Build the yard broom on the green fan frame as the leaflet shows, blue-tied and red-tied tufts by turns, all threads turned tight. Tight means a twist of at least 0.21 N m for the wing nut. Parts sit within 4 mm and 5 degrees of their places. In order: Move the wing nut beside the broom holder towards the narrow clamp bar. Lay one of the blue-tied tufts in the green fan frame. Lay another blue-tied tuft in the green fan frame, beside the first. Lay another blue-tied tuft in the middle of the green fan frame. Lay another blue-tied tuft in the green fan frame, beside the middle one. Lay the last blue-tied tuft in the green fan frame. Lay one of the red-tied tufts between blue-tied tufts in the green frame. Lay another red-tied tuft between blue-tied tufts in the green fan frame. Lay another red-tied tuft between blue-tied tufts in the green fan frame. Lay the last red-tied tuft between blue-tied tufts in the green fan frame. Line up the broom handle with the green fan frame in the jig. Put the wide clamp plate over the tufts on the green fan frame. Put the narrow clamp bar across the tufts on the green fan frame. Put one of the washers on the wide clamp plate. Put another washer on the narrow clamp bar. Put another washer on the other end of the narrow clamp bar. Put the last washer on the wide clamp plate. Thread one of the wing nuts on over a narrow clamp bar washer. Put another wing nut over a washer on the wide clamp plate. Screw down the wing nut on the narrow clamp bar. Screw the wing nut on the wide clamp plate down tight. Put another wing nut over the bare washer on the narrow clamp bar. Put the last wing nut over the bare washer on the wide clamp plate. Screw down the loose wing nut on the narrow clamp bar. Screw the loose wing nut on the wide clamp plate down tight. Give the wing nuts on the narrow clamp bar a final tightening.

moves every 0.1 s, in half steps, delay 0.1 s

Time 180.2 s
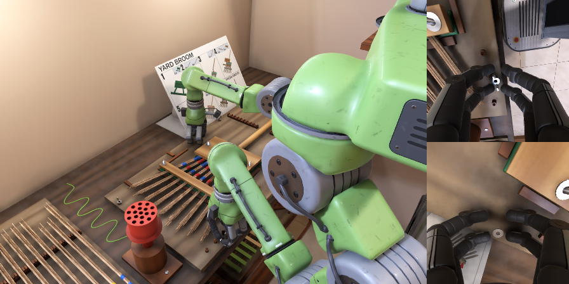C537 R486684501500600500484500401022t518481630i518519631m482519631r482481631e548615455 L509678388500600500565500424009t518512647i518487647m482488646r482513647e548640325

R502502499
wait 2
Rt500506500i500495500m500495500r500505500
hold
Rr500505500
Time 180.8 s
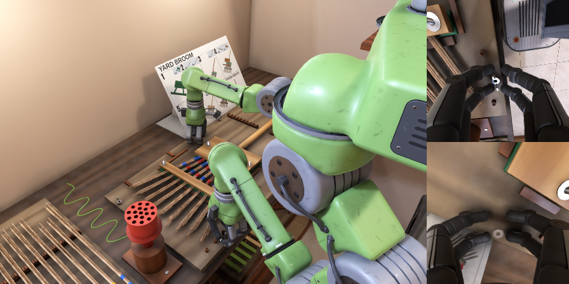C537 R486684501500600500483500401017t518484630i518517630m482517630r482483630e548615455 L509678387500600500565500424009t518512647i518487647m482488646r482513647e548640325

Rt500503500i500495500m500495500r500505500
Ri500495500m500495500r500505500
Rt500502500r500505500
Rt500503500i500495500m500501500r500500499
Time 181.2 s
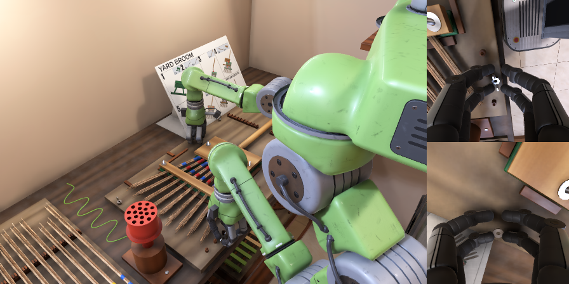C537 R486684501500600500483500401007t518488630i518511630m482514631r482487631e548615455 L509678387500600500565500424009t518512647i518487647m482488646r482513647e548640325

Rt500504500i500495500m500500499r500500499
Rt500504500i500495500
Rt500504500i500496500
Rt500503500
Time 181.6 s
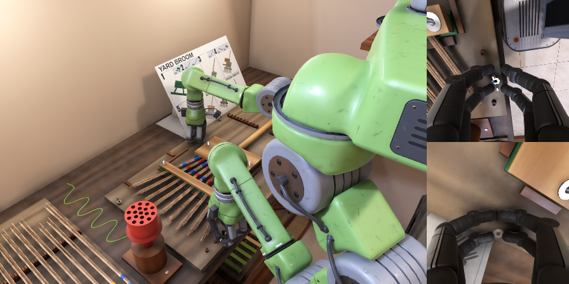C537 R486685501500600500483500401000t518492630i518506630m482514630r482486630e548615455 L509678387500600500565500424009t518512647i518487647m482488646r482513647e548640325

Rt500504500
Rt500500499i500498499m500498499r500502499
Rt500501498i500495497m500495498r500505498
R501498498
R501488498t500502499m500494498r500506498
R501478498i500495498
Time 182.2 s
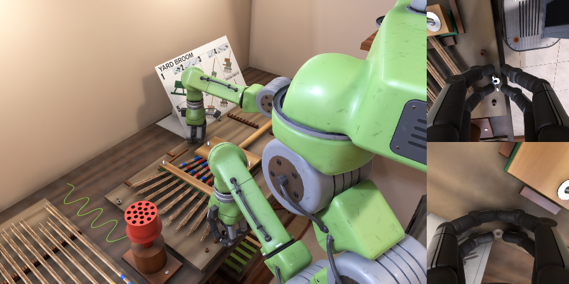C537 R486684501500600500483500401000t518492630i518505630m482514630r482487631e548615455 L509678388500600500565500424009t518512647i518487647m482488646r482513647e548640325

R502468499t500503499
R504452499r500506497
R504430499
R522430481500498500500
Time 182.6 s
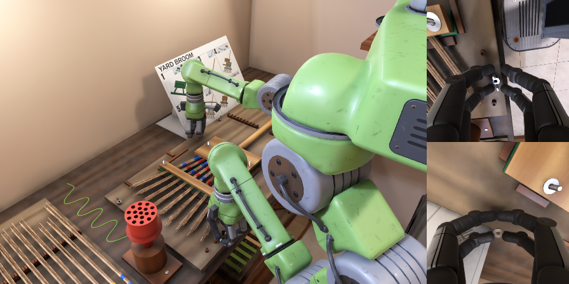C537 R486674501500600501483501401000t518493630i518505630m482514631r482487631e548611455 L509678388500600500565500424009t518512647i518487647m482488646r482513647e548640325

R556450450500492500500
R587474427498486499500t500501499i500498498m500497498r500503498
R599490417498482499500
R601498416497480497500e589534434
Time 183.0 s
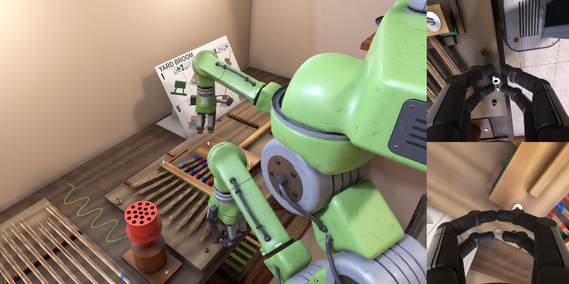C537 R500667487498600501492501400000t518492630i518505630m482514631r482487631e564616443 L509678387500600500565500424009t518512647i518487647m482488646r482513647e548640325

R600502415497478497500t500501499i500498499
R598502415497478497500
R598502415497480497500
R595502420499480496500
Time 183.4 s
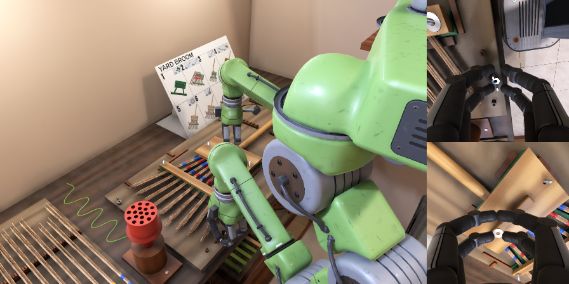C537 R521666469498600501507501400000t518492630i518505630m482514631r482487631e584622427 L509678387500600500565500424009t518512647i518487647m482488646r482513647e548640325

R587502427499482496500
R570502440497486497500
R550502458497492497500
R530504475497496497500
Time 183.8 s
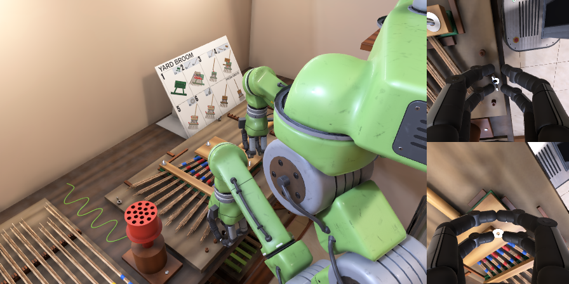C537 R534666457498600501517502401000t518492630i518505630m482514631r482487631e596627419 L509678387500600500565500424009t518512647i518487647m482488646r482513647e548640326

hold
hold
R502500499
hold
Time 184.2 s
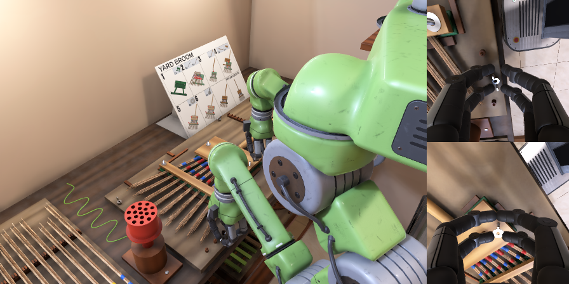C537 R537667455500600500518500402000t518492630i518505630m482514631r482487631e600627417 L509678388500600500565500424009t518512647i518487647m482488646r482513647e548640325

hold
hold
R493510498
R487522498
R489526497
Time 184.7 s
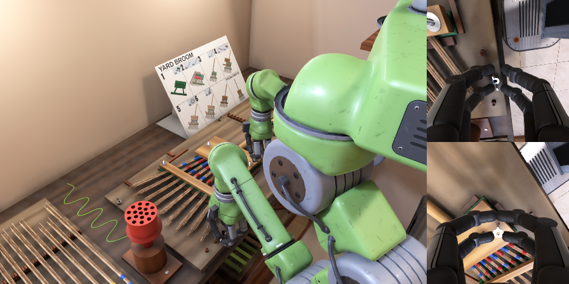C537 R535669455500600500518500402000t518492630i518505630m482514631r482487631e599628417 L509678387500600500565500424009t518512647i518487647m482488646r482513647e548640325

R496522499
R499516498
R502512499
R502510499
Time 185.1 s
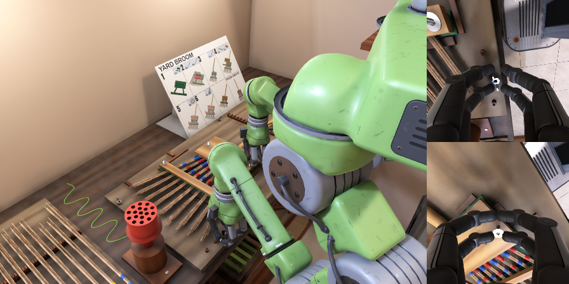C537 R535673455500600500518500402000t518492630i518505630m482514631r482487631e599631417 L509678387500600500565500424009t518512647i518487647m482488646r482513647e548640325

R500512500
R500516500
R500518500
R502512499
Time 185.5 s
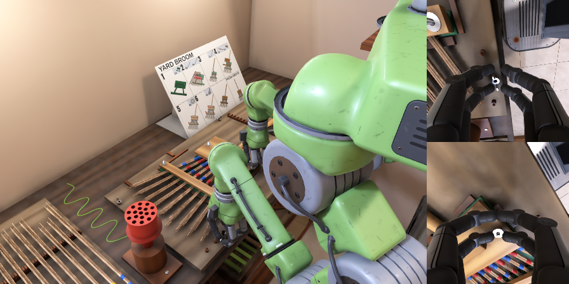C537 R535676455500600500518500402000t518492630i518505630m482514631r482487631e599633417 L509678387500600500565500424009t518512647i518487647m482488646r482513647e548640325

hold
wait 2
R501498498t500499500i500501500m500499499r500501499
R501496498t500493501i500509501m500503500r500497500
R500492500t500490501i500513501m500505500r500495500
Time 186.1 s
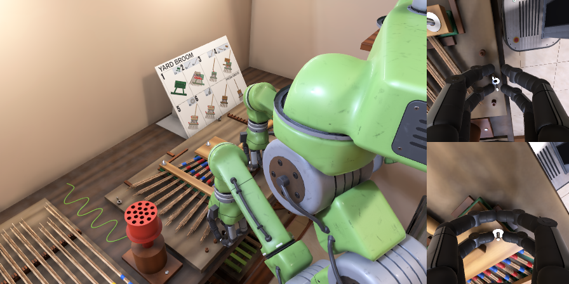C537 R535677455500600500518500402000t518491630i518506630m482514630r482486631e599633417 L509678387500600500565500424009t518512647i518487646m482488646r482513647e548640325

R500482500t500491500i500512500m500505500r500494500
R502470499r500496500
R502458499
R500450500
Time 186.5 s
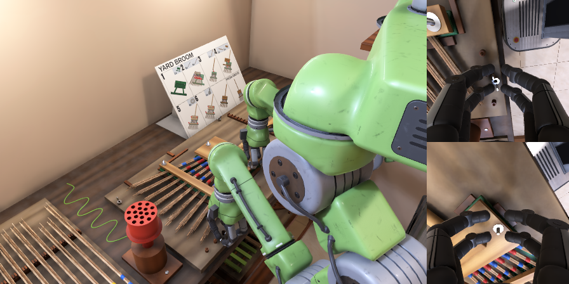C537 R535672455500600500518500402020t518482630i518518630m482518630r482481631e599630417 L509678387500600500565500424009t518512647i518487647m482488646r482513647e548640325

R502456499
R501468498
R500482500
hold
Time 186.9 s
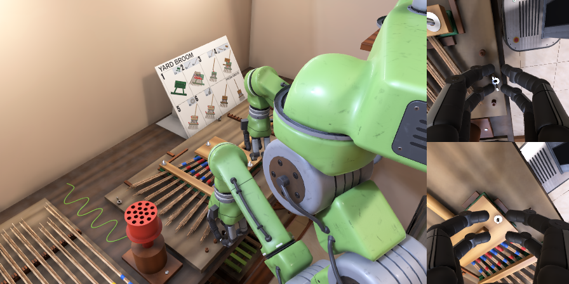C537 R535664455500600500518500402021t518481630i518519630m482519630r482481631e598627418 L509678387500600500565500424009t518512647i518487646m482488646r482513647e548640325

hold
hold
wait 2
R499500498
hold
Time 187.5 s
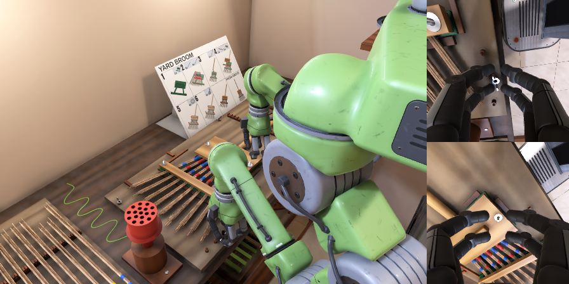C537 R535664455500600500518500402021t518481630i518519630m482519630r482481631e597627418 L509678387500600500565500424009t518512647i518487646m482488646r482513647e548640325

hold
R502500499
hold
Ri500501501m500501501
Rt500494506i500507506m500507506r500494506
Rt500478515i500523515m500523515r500477515
Rt500461517i500542517m500542517r500458517
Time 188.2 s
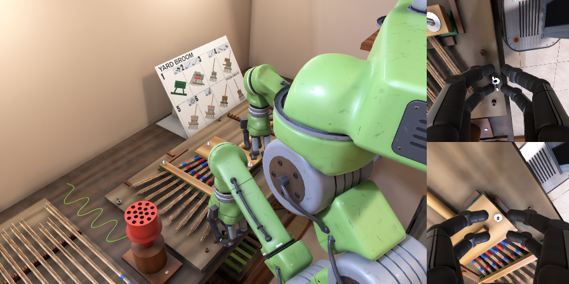C537 R535664455500600500518500402036t518474637i518526637m482526637r482474637e597627418 L509678387500600500565500424009t518512647i518487646m482488646r482513647e548640325

Rt500454510i500547510m500547510r500453510
Rt500470503
Rt500482498i500517498m500517498r500483498
hold
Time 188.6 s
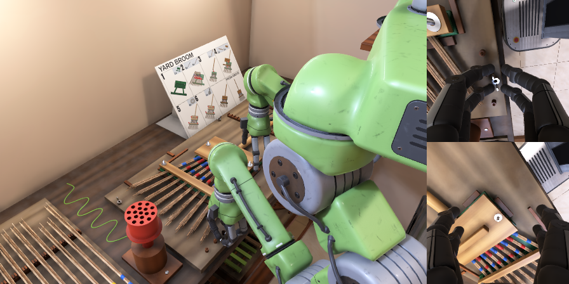C537 R535664455500600500518500402125t519430648i518572648m482572647r482428648e597627418 L509678387500600500565500424009t518512647i518487646m482488646r482513647e548640325

Ri500502499m500502499
Rt500504500i500498500m500498500r500502500 Lt500497500i500503500m500502500r500497500
Rt500512500i500492500m500492500r500508500 Lt500494500i500505500m500505500r500495500
Rt500513500i500489500m500489500r500511500 Lr500495500
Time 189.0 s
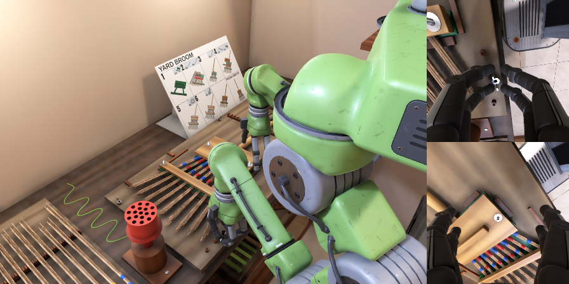C537 R535664455500600500518500402123t519432647i518571647m482571647r482430647e597627418 L509678387500600500565500424005t518510647i518489647m482489646r482511647e548640325

Rt500510499i500490499m500490499r500510499 Lt500494500i500505500m500505500r500495500
Rt500506499i500490499m500490499r500510499 Li500505500m500505500r500495500
Rt500504500i500490500m500490500r500510500 Lt500497498i500504498m500504498r500496498
Rt500504500i500488500m500488500r500511500 Lt500494496i500510495m500510495r500490495
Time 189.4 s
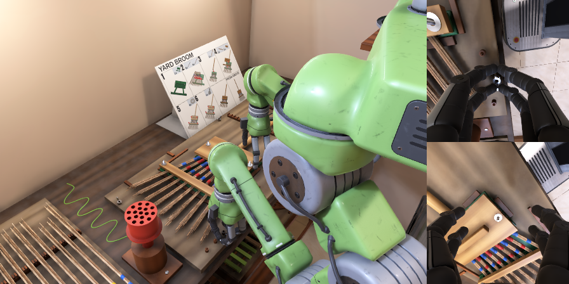C537 R535664455500600500518500402098t519443646i518557647m482557647r482443647e597627418 L509678387500600500565500424000t518506647i518493647m482492647r482508648e548640325

Rt500505500i500488500m500488500r500512500 Lt500497498i500504497m500504497r500495497
Rt500506500i500489500m500489500r500511500 Lm500504498
Rt500507500i500488500m500488500r500511500
Rt500508500i500488500m500488500r500512500
